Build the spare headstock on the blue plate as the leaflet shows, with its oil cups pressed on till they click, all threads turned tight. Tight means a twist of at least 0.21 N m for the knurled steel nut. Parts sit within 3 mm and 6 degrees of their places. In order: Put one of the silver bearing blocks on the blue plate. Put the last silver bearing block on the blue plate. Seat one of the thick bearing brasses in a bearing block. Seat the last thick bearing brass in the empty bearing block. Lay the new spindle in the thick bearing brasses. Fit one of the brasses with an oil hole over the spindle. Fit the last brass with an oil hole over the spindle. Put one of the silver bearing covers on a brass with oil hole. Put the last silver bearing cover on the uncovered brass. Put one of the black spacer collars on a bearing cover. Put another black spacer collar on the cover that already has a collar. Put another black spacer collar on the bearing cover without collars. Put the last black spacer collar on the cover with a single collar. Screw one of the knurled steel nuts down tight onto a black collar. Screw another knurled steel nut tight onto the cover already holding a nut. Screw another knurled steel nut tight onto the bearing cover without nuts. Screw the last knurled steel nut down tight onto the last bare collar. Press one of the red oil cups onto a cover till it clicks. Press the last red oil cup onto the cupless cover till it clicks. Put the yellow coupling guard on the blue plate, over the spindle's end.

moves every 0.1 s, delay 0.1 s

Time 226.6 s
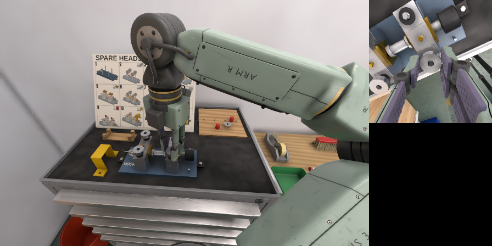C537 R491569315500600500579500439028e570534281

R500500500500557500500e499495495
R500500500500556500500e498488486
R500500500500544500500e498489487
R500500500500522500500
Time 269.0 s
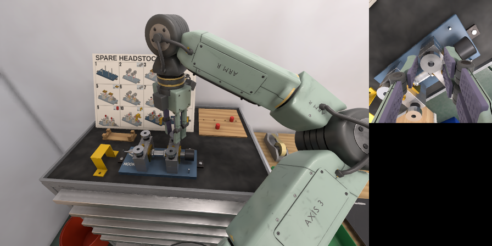C537 R492569331500600500581500441035e567543295

R499500499500444500500e499501502
R499500500500444500500e500499500
R500500500500445500500e500498499
R500500500500444500500e500498498
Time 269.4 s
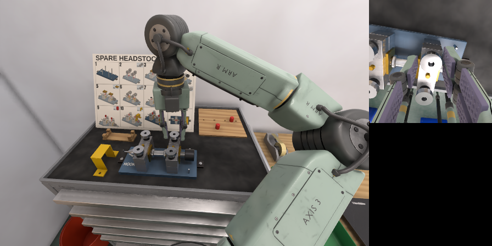C537 R492570331500600500598500520035e567544297

R500500500500444500500e500498498
R500500500500443500500e500498498
R501500500500444500500e501501500
R501500500500443500500e501501500
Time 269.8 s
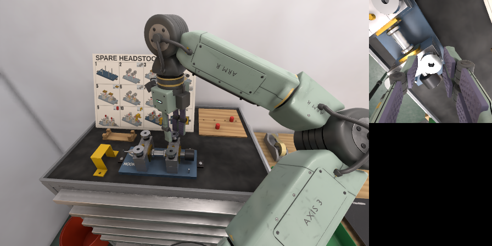C537 R492569331500600500551500586035e567543296

R500500500500444500500e501501500
R500500500500444500500e500500500
R500500500500444500500e500501501
R500500500500444500500e500499499
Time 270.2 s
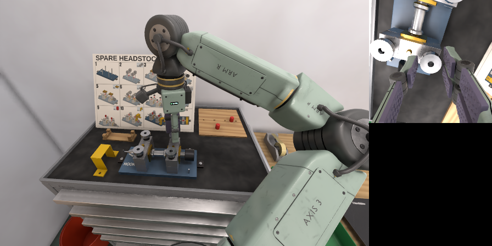C537 R492569331500600500470500595035e567544296

R500500500500444500500e500501501
R500500500500443500500e500500500
R500500500500443500500e500500500
R500500500500443500500e500499499
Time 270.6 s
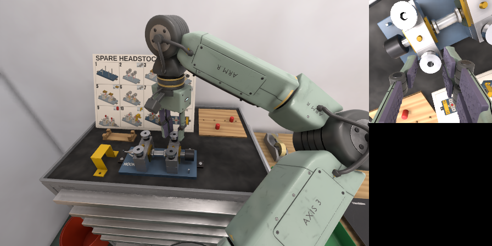C537 R492570331500600500409500542035e567544296

R500500500500444500500e500498498
R500500500500443500500e500499499
R500500500500444500500e499507506
R500500501500443500500e498516514
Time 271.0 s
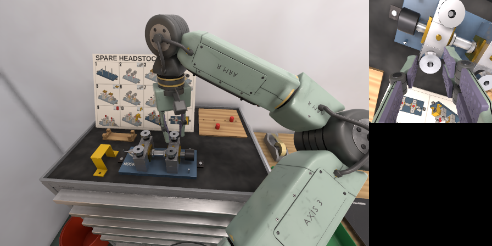C537 R492569331500600500408500462035e567544296

R500500501500446500500e498512511
R500500500500466500500
R500500499500489499500
hold
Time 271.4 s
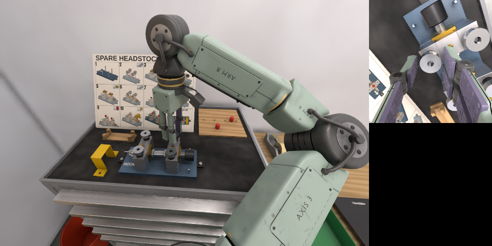C537 R492569331500600500447500415035e567549300

R500500501500500500483
R500500500
hold
hold
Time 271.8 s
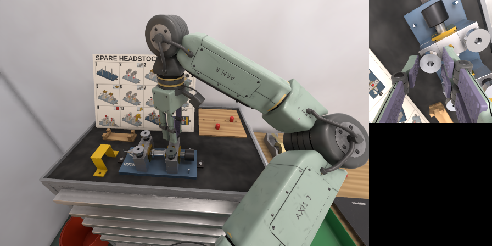C537 R492569332500600500447500415029e567549300

hold
hold
R500500500500504500500
R500500500500523500500e502484487
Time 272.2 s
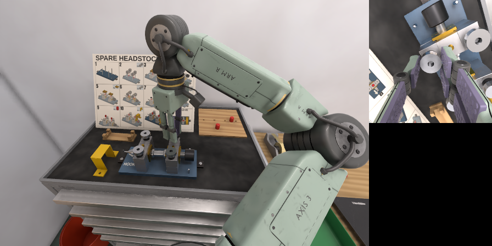C537 R492569332500600500447500415028e567549300

R500500499500544500500
R500500499500554500500e501468472
R500500499500555500500
R500500499500556500500e498482484
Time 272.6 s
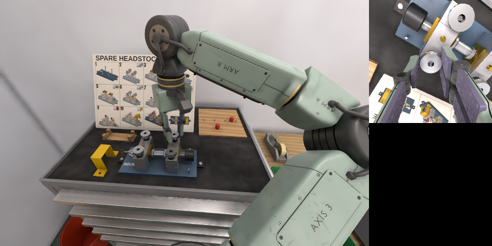C537 R492570331500600500407500464028e567539292

R499500500500557500500e499495495
R499500500500557500500e500501502
R499500500500557500500e500503504
R499500500500557500500e500501501
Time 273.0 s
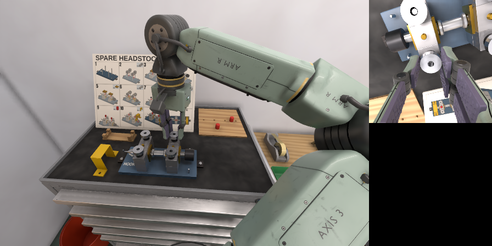C537 R492570331500600500410500545028e567535288

R499500500500557500500e500502501
R499500500500557500500e500499499
R499500500500557500500e500499500
R499500500500556500500e500499499
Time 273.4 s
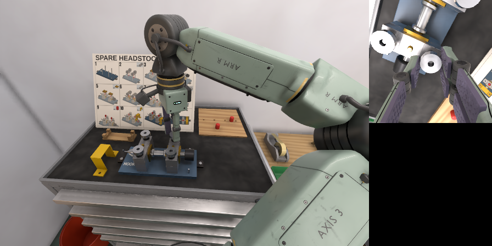C537 R492569331500600500464500593028e567535288

R499500500500556500500e500500500
R499500500500556500500e500501501
R499500500500556500500e500500500
R500500500500556500500e500501501
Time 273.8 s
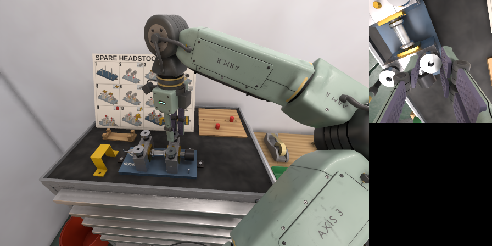C537 R492569331500600500554500584028e567535288

R500500500500556500500e501503503
R500500500500556500500e500500500
R500500500500556500500e500499499
R500500500500557500500e500499499
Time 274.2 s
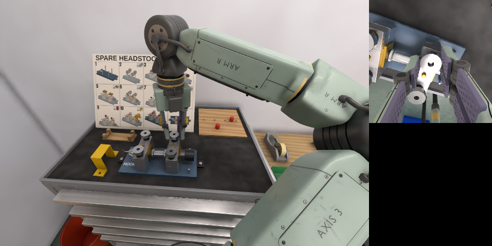C537 R492570331500600500599500516028e567535289

R500500500500556500500e500500500
R500500500500556500500e500501501
R500500500500557500500e500500500
R500500500500556500500e500501501
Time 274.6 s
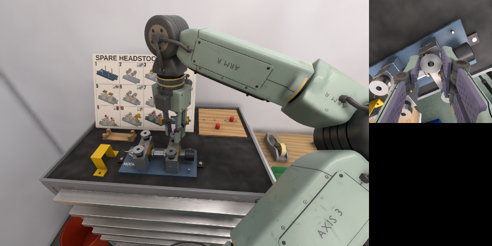C537 R492570331500600500579500438028e567535288

R500500500500557500500e499495496
R500500500500557500500e499493494
R500500500500553500500e497488489
R500500500500533500500
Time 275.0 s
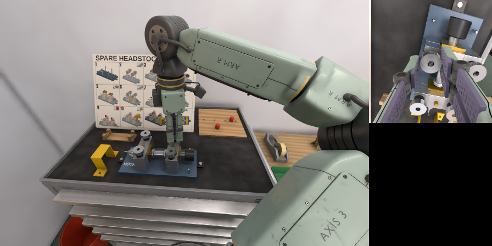C537 R492570332500600500508500400028e567534287

R500500500500514500500
hold
hold
R500500500500499500510
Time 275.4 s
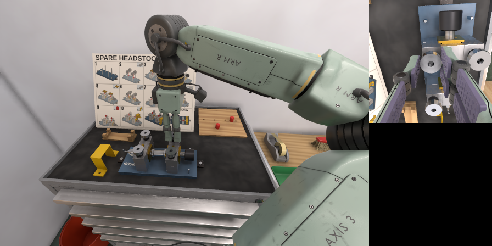C537 R492570332500600500487500401028e566530284

R500500500500499500507
hold
hold
R500500500500497500500
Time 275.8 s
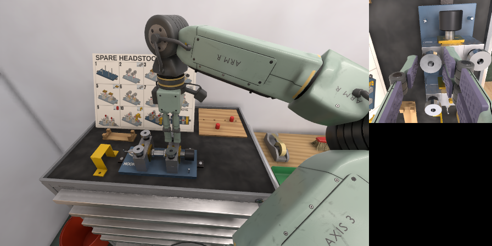C537 R492570332500600500488500401035e566530284

R500500500500479500500
R500500500500459500500e504525523
R499501500500449500500
R499501500500447500500
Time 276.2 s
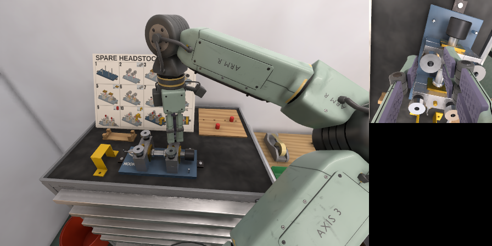C537 R492570332500600500528500404035e567536289

R500500499500447499500e499518517
R500500500500447499500e499507507
R500500500500447500500e500498499
R500500500500447500500e500499499
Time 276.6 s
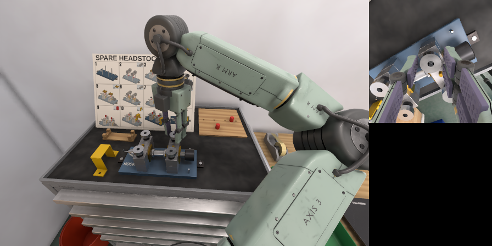C537 R492570331500600500588500452035e567544296

R500500500500447500500e500501501
R500501500500447500500e500501500
R500500500500446500500e500499499
R500500499500446500500e500502502
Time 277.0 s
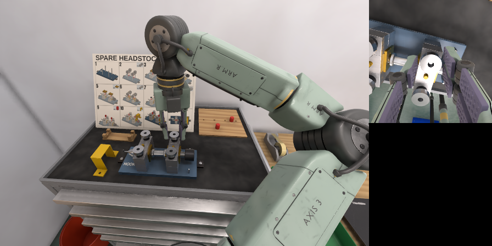C537 R492570331500600500596500528035e567544296

R500500500500447500500e500500500
R500500500500447500500e500499499
R500500500500448500500e500498498
R500500500500448500500e500499499
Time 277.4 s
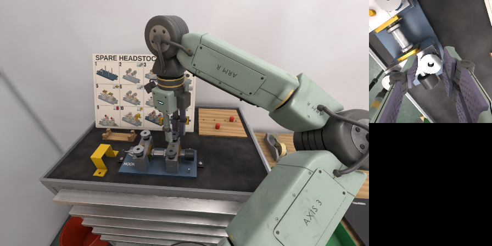C537 R492570331500600500547500588035e567544296

R500500500500447500500e500501501
R500500500500446500500e500503503
R500500500500446500500e500501501
R500500500500446500500e500496497
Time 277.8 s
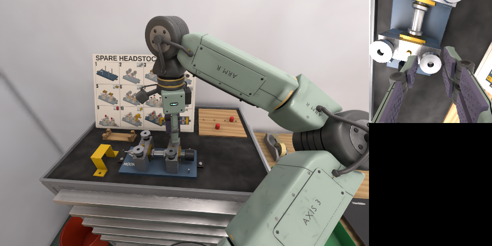C537 R492570331500600500471500596035e567545297

R500500500500447500500e500496497
R500500500500450500500e499503503
R501500500500469500500
hold
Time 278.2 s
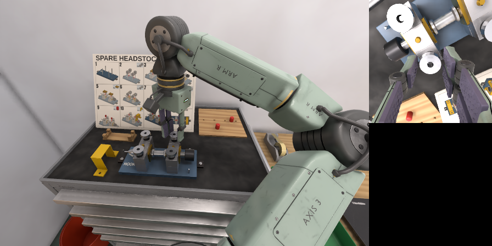C537 R492570331500600500415500552035e567545296

hold
R500500500500500499483
hold
R500500500500500500500
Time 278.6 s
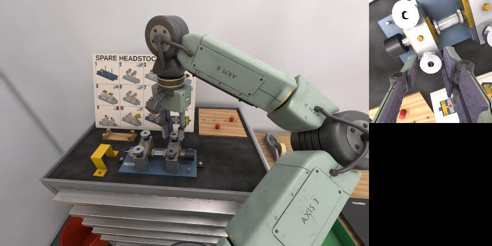C537 R492570331500600500413500549032e567545297

hold
hold
hold
R500500500500504500500
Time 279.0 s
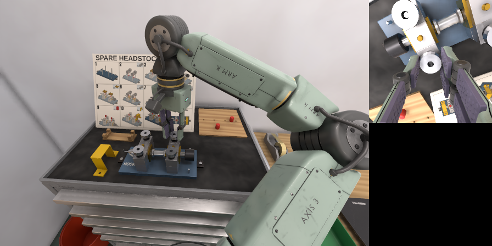C537 R492570331500600500413500549028e567545297

R500500500500522500500
R500500500500541500500e501475478
R500500500500551500500
R500500500500552500500e499481483
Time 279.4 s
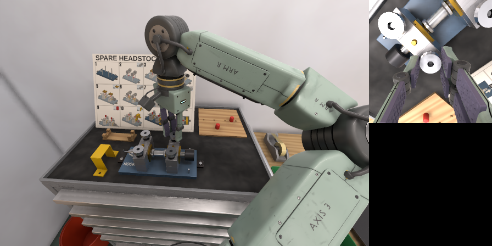C537 R492570332500600500439500579028e567540293

R500500500500553500500e499493494
R500500500500553500500e500501501
R499500500500553500500e500500500
R499500500500553500500e500498498
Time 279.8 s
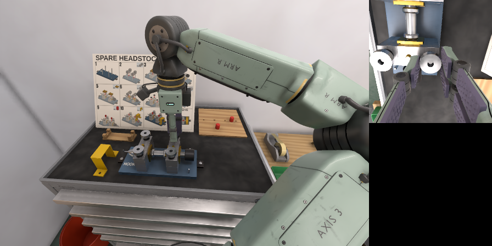C537 R492570331500600500512500599028e567535289

R500500500500553500500e500499499
R500500500500552500500e500503503
R500500500500552500500e500502503
R499500500500552500500e499498499
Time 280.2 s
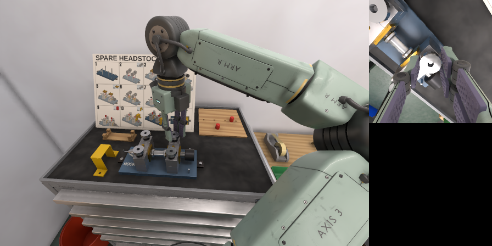C537 R492570331500600500573500569028e567536289

R499500500500554500500e499496497
R499500500500554500500e499498499
R500500500500552500500e500502503
R500500500500552500500e499502503
